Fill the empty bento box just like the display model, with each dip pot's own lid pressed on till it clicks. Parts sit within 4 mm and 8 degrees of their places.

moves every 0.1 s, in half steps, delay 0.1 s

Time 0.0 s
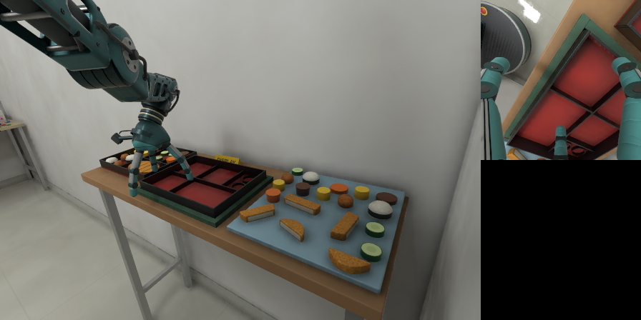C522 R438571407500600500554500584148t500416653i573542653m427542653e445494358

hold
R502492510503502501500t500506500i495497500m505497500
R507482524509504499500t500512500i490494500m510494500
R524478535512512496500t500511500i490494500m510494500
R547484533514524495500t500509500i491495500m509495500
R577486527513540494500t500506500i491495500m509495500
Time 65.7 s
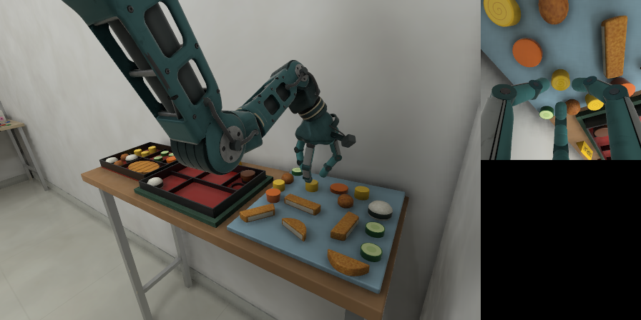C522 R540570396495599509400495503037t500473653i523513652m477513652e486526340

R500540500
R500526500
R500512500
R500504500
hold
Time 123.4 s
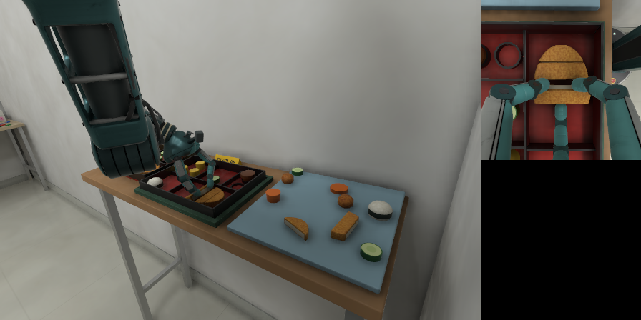C522 R466577398535590473412522457039t500472652i524514652m475514653e453527344

R502498499t500499500
R503496497
R506496495
R508496494
R508498494
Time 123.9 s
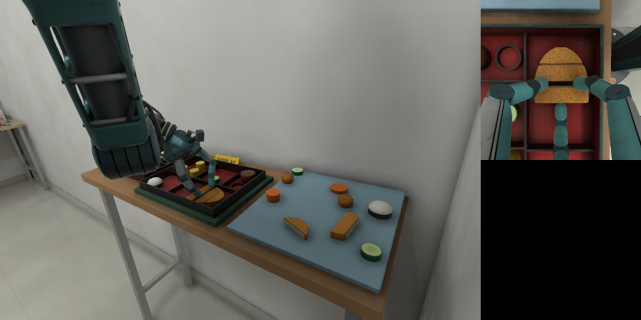C522 R467576397535590473412522457042t500470653i526515653m475514653e453527343

R505498496
R502482499
R500454500
R502442499
R507448496500502500500
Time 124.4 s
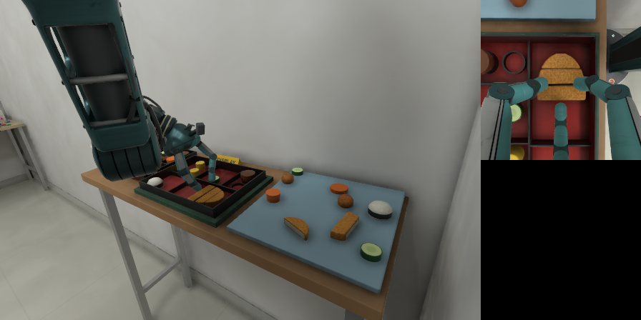C522 R467570397535590474412522457042t500470653i526515653m475515653e454527342

R525462486504508499500
R549470474510518502500
R577478458515528503500
R601484446520538504500
R614492437521546506500
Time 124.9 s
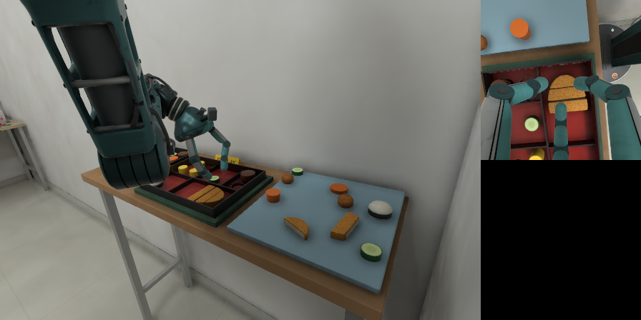C522 R479561390530593477407523473042t500470653i526515653m475515653e458529338

R617498434519550507500
R619502436518552506500
R617506437518552506500
R617508437518552506500
R619512436518552506500
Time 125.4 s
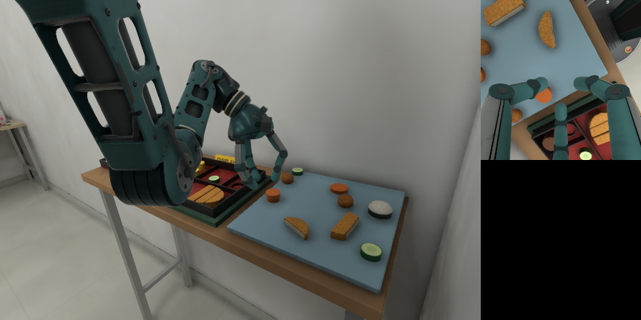C522 R509562374513598484403517520042t500470653i526515653m475515653e468532328

R619516436518552506500
R619518436519552507500
R608522442516546507500
R590524452512540505500
R564526467508528504500
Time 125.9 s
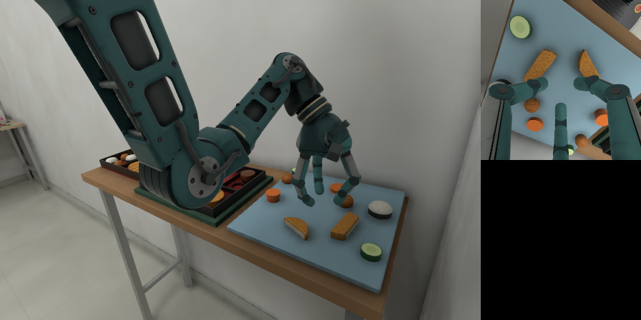C522 R539567357501600497423502564042t500470653i526515653m475515653e480531327

R537524482506516500500
R515520493503508500500
hold
R500502500
hold
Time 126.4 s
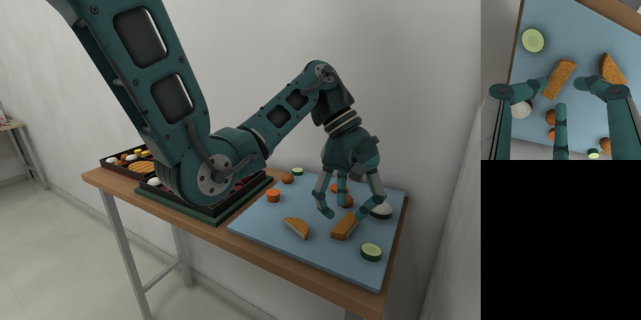C522 R544571355500600500429500570042t500470653i526515653m475515653e482530327

hold
R501520502t500499500i501501500m498501500
R501536502
R500536500t500499500
R500524500
R500514500
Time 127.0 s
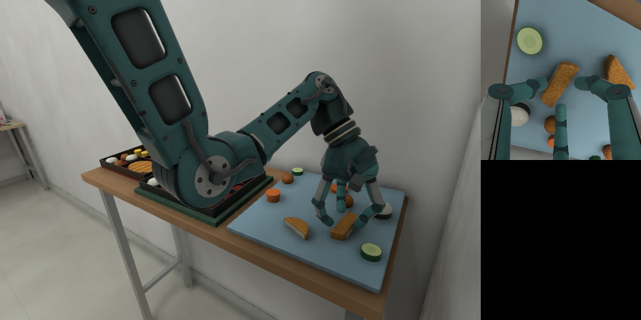C522 R544576355500600500428500570045t500470653i527515653m473515653e482531326

hold
hold
hold
Rt500505500i495497500m505497500
hold
Rt500505500i495497500m505497500
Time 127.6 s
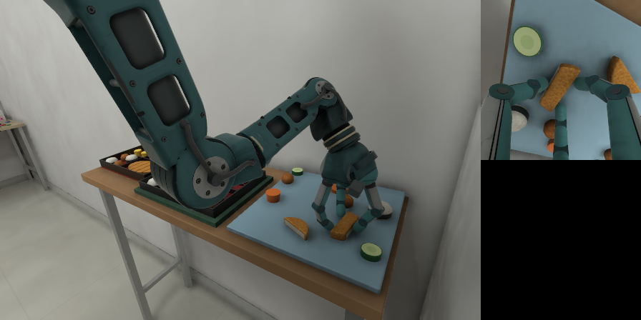C522 R544578355500600500428500570040t500472653i525514653m475514653e481531326

Rt500501499i498499499m502499499
Rt500505498i494497497m505497497
hold
Rt500506498
Ri497498499m503498499
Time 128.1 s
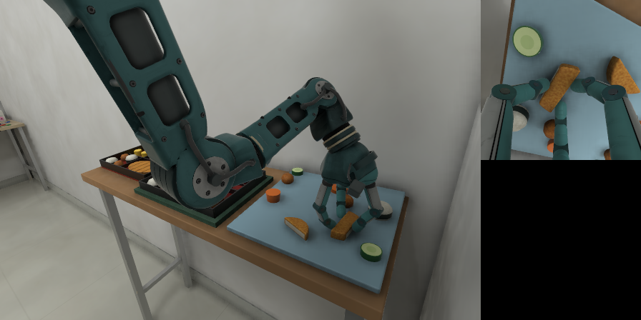C522 R544578355500600500428500570033t500473652i521512651m479512651e481531326

hold
hold
R500470500
R500444500
R497440503503502497500
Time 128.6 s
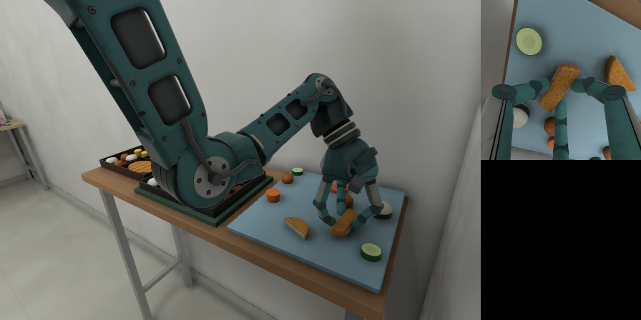C522 R544574355500600500428500570033t500474652i521512652m479512651e482531326

R488454505510508494500i497497499m502497499
R469464513527520488500i497497499m502497499
R448470523543534482500i498497499m502497499
R427478531560550478500i498497499m502497499
R413486540571562479500i498497499m502497500
